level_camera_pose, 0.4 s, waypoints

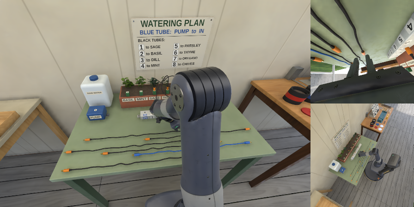R 172 558 440, 70 71 7, -11 1 99, 22. Base. Head -6 41. Camera 609, 0 66 75, 100 0 0
R543639360570571507489501599022 B500500500 E500500

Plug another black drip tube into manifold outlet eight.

R552646362570571508489501599022
